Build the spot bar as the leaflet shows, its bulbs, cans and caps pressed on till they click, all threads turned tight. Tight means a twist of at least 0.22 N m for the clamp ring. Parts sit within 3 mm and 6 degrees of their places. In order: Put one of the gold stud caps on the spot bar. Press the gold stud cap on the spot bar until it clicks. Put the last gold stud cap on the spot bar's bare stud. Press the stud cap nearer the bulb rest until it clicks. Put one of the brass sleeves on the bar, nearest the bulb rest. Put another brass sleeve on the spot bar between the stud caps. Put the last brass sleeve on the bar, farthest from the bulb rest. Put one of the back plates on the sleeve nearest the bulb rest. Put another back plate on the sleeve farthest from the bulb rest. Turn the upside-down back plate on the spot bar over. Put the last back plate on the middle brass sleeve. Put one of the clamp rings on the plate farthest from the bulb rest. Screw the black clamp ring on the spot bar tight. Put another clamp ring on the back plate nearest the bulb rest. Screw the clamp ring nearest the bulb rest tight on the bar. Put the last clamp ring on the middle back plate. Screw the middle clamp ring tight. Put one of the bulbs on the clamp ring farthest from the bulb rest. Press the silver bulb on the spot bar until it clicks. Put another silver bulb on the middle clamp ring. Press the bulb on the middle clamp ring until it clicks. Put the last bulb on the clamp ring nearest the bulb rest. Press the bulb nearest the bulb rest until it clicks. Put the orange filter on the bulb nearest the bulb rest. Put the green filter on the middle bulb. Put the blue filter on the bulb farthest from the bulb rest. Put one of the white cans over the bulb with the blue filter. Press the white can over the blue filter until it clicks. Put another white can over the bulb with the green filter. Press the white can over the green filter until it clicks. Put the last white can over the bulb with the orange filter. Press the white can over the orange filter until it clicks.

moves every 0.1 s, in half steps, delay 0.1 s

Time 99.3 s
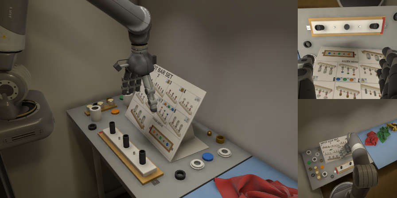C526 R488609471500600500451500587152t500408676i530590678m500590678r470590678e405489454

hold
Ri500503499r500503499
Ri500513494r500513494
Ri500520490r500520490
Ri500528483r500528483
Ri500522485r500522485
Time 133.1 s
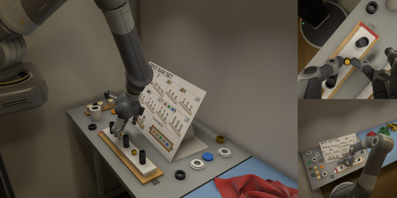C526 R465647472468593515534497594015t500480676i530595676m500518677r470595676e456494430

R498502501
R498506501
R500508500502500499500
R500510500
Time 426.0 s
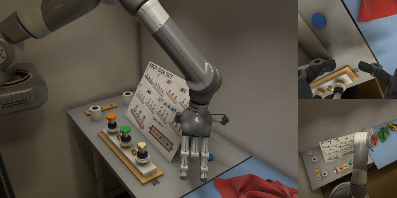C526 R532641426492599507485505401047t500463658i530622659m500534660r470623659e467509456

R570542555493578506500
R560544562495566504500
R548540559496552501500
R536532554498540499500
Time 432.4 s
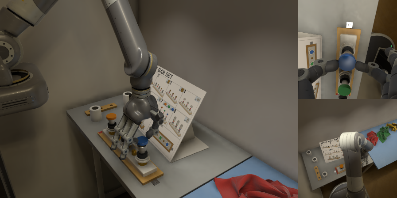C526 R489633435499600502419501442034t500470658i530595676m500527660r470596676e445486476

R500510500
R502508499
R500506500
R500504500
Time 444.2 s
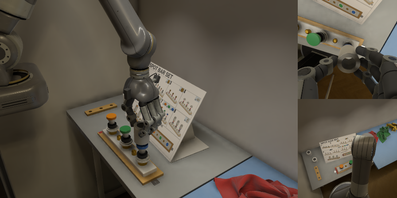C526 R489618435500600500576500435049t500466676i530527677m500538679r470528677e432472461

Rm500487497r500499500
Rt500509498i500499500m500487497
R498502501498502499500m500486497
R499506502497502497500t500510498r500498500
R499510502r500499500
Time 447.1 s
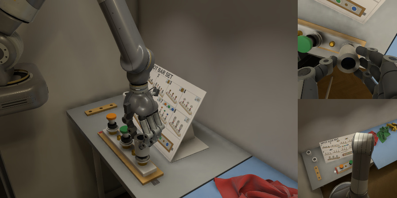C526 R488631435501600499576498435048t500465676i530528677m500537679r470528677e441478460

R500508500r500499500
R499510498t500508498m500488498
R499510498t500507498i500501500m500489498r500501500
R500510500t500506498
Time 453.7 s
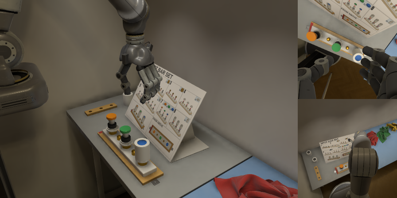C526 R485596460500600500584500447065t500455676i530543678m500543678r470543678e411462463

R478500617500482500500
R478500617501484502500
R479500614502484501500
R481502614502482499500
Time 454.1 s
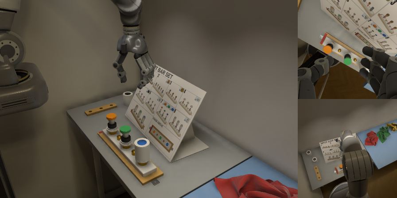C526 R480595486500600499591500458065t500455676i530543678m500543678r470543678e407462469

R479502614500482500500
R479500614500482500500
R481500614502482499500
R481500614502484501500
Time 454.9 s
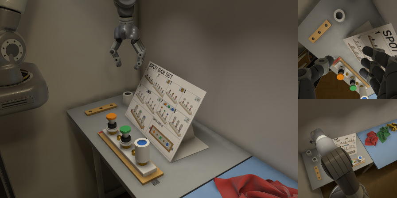C526 R472596537500600499599500484065t500455676i530543678m500543678r470543678e408469488

R483546605502484499500
R485560592502484499500
R489570570502488499500
R494576543502492499500
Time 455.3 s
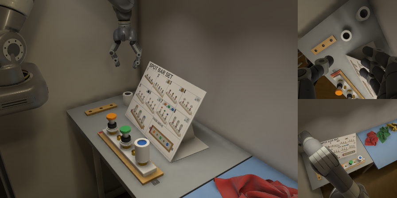C526 R468605560500600499600500497065t500455676i530543678m500543678r470543678e412479502

R497578520
R500578506e513536532
R501576498e513536530
R501574498
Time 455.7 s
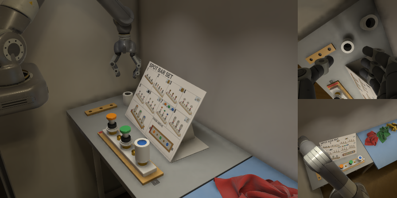C526 R467622567500600499600500500065t500455676i530543678m500543678r470543678e416489512

R501566498
R501550498
R501532498
R500518500
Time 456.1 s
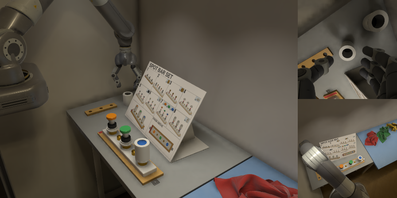C526 R467637567500600499600500500065t500455676i530543678m500543678r470543678e419497517

R500508500
hold
hold
R499508498
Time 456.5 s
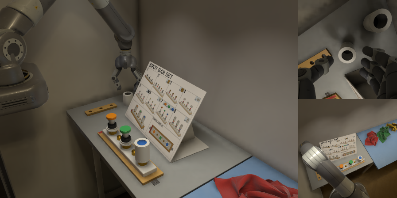C526 R467639567500600500600500500065t500455676i530543678m500543678r470543678e420498518

R500520500
R502538499
R502548499
R500540500
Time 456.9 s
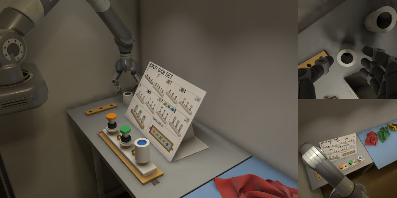C526 R467646567500600500600500500065t500455676i530543678m500543678r470543678e421501519

R498526501
R498512501
hold
hold
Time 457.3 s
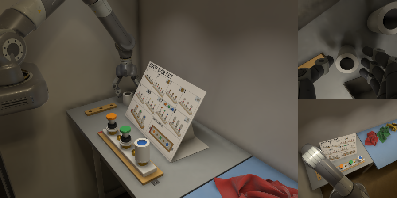C526 R467651567500600500600500500065t500455676i530543678m500543678r470543678e423506521

Rt500504500i500496500m500496500r500496500
Rt500512500i500488500m500488500r500488500
Rt500512500i500488500m500488500
Rt500503499i500499500m500499500r500499500
Rt500506498i500499499m500498499r500499499
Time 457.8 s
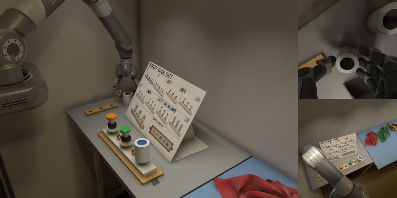C526 R467650567500600500600500500050t500462676i530533678m500535678r470534678e423506521

Rt500511497i500497499m500494498r500497499
Rt500513497i500494499m500492498r500494499
Rm500491498
Rt500512497i500495499m500487498r500495499
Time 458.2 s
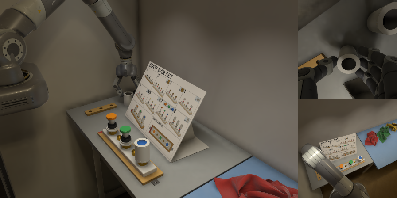C526 R467650567500600500600500500048t500466675i530531677m500538678r470531677e423506521

Ri500495499m500485497r500495499
hold
R499498498t500511498m500484497
R499488498m500483497
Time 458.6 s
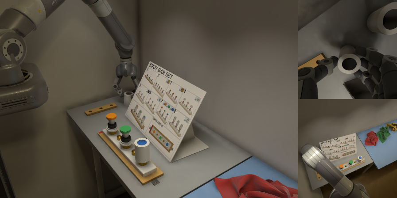C526 R467650567500600500600500500048t500467675i530526676m500538678r470527676e423506521

R500474500
R500452500t500512497i500499500m500482497r500497500
R500430500
R500414500
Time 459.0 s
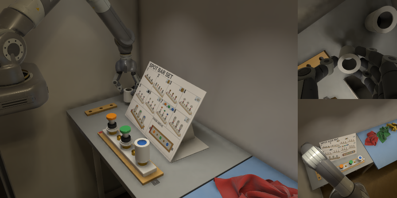C526 R467643567500600500600500500048t500468675i530525676m500538679r470526676e421502519

R499408498
R500408494t500511498m500486498r500499500
R502408487t500509498m500487498
R502412470i500501501r500499500
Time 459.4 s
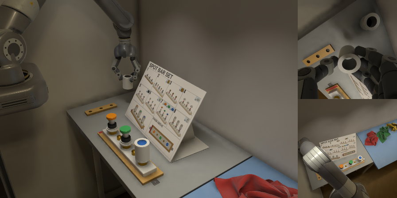C526 R467622566500600501600500500048t500468676i530525676m500539679r470526677e416490512

R503422447t500507499i500502501m500487498r500501500
R506444419t500506499m500488498
R506464400498498501500t500505499i500502500m500489498r500502500
R506484392t500504499i500502500
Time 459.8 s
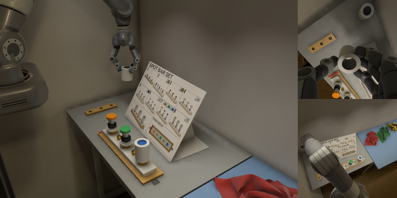C526 R468608552500600500600500500048t500467676i530526677m500539679r470527677e412478501

R505496388t500503499m500490498r500502500
R506500386t500504499m500487497
R508498385t500507498i500499500m500486497r500499500
R506500386t500512497i500497500m500485497r500497500
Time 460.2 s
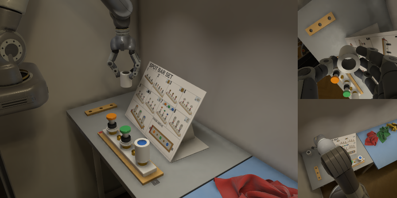C526 R469606527500600500600500501048t500466676i530528677m500537679r470529677e410469487

R504500386498498501500t500514496i500496499m500484496r500496499
R507500388
R507500388t500512497m500486497
R506500386t500510498i500501500m500487498r500499500
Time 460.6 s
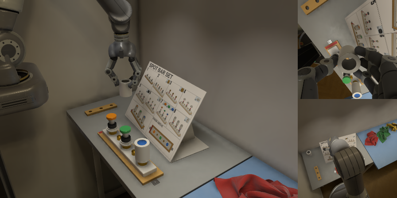C526 R470606502500600500600500502048t500467676i530525676m500538679r470526676e409464475

R506502386t500509498
R506514386t500508498r500500501
R506528390500498500500t500507498m500487497
R506538405t500506499i500501501
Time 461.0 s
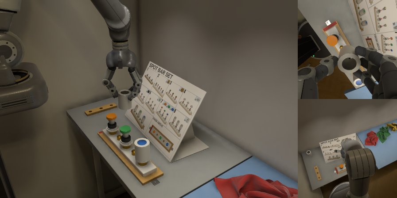C526 R471609476500600500600500502048t500467676i530525676m500538679r470526677e410462466

R504544422498500501500i500502501m500488498r500501500
R503534447t500506499
R501522468t500505499m500489498r500502500
R500508485i500501500
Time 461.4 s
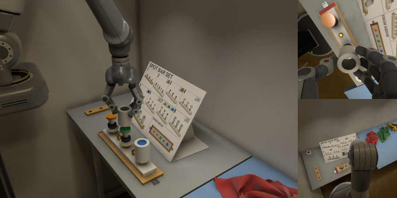C526 R472617461500600500600500503048t500466676i530527677m500538679r470527677e418464462

R499502496t500505499
Rm500487497
Rt500506499
Rt500507498i500499500m500486497r500499500
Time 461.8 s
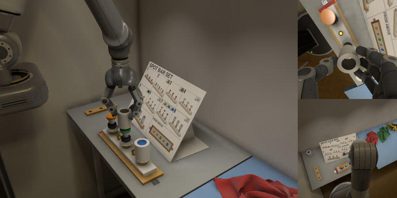C526 R472618460500600500600500503048t500466676i530528677m500537679r470528677e419465462

R498502501499500496500t500508498
R496506501
R499508502499500496500m500488498
R500510500t500507498m500489498
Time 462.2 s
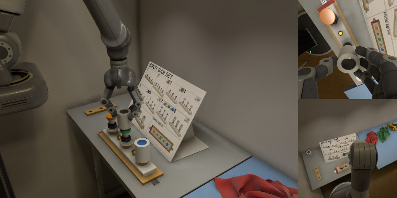C526 R471619460502600499600498503048t500466676i530527677m500537679r470527677e419465462

R500510500i500501500
R500508500t500506499m500489498r500501500
R500506500m500488498
R500504500t500507499m500487498r500500499
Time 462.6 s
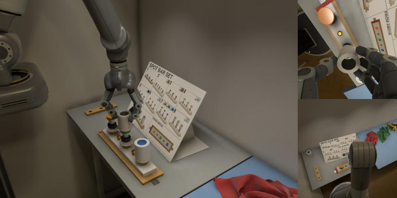C526 R471621460503600499600497503048t500466676i530527677m500537679r470528677e420466463

R500504500t500508498i500499500m500487497r500499500
R500504500
R500506500
R500508500m500489498
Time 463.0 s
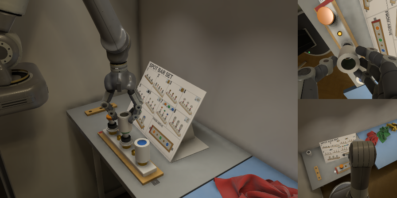C526 R472622460503600499600497503048t500466676i530527677m500537679r470527677e421466463

R500508500t500507499r500501500
R500510500t500506499i500501500m500490498
R498510499
R499510498
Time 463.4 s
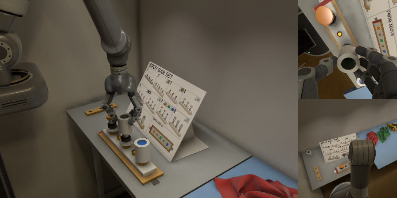C526 R471624460503600499600497503048t500465676i530527677m500537679r470528677e423467463

R500510500m500489498
R501510502m500488497
R500510500
R500510500t500507498
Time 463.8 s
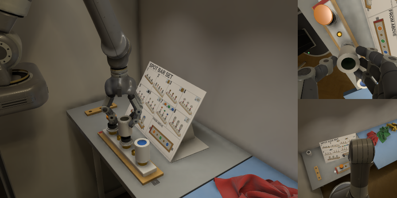C526 R471626460503600499600497503048t500465676i530528677m500537679r470528677e426468464

R500512500t500508498
R500512500
R500510500502500499500t500509498i500499500m500488498r500499500
R500508500
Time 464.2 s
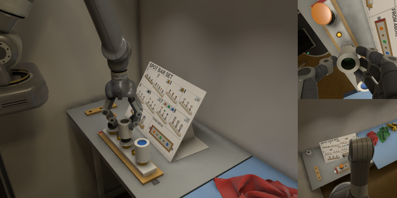C526 R472629460503600499600497503048t500465676i530528677m500537679r470528677e428470464

R498510499m500487497
R500510500t500508498m500489498
R500510500t500507499i500501500r500501500
R500510500t500506499m500490498
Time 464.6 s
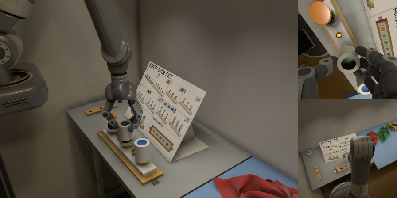C526 R471632460503600500600497503048t500466676i530527677m500537679r470527677e431471463

R500510500
R500510500
R500512500m500488497
R500510500
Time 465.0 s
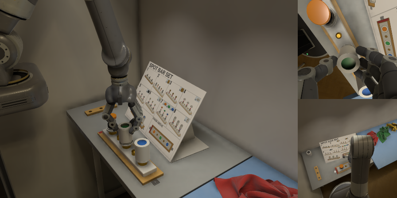C526 R471634460503600500600497503048t500465676i530528677m500537679r470528677e433473463

R500508500t500507498
Rm500489498
hold
Rt500508498i500499500m500487498r500499500
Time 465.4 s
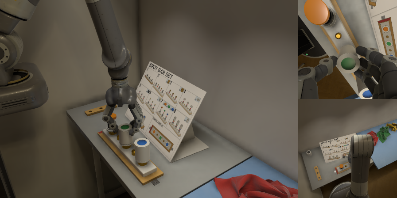C526 R471636460503600500600497503048t500465676i530528677m500537679r470528677e435474463

Rt500510498i500498500m500486497
Rt500506499i500499500m500491498
Rt500501500i500501500m500498500
Rt500499500i500502500m500501500r500502500
Rt500497500i500504500m500502500r500504500
Rt500496500i500505500m500503500r500505500
Rt500494499i500508500m500505499r500508500
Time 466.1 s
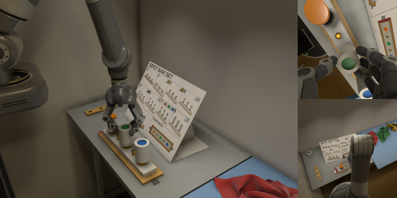C526 R471635460503600500600497503052t500464676i530528677m500539679r470529677e435474463

Rt500493499i500510500m500506499r500510500
Rt500495500m500502500
Rt500497500i500505501m500498500
Ri500503501r500502501
